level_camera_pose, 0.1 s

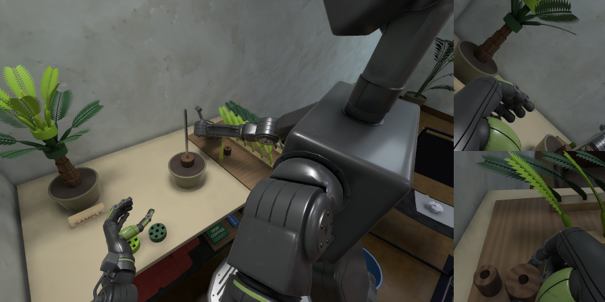R -24 706 944, -28 77 58, 91 1 42, 24, tips 15 19 124, 15 72 125, 6 44 70, -10 40 62, -21 40 56. L -197 538 350, 38 8 92, 92 2 -39, 58, tips 15 -11 124, 21 -83 126, 4 -83 125, -13 -84 122, -28 -85 109. Base. Camera 745, 6 66 75, 100 -9 0
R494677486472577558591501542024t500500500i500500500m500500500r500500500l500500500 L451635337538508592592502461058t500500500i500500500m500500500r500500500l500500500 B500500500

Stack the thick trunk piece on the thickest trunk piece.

R494676486472577558591501542009t501515497i502485497m500500497r500500497l500500499
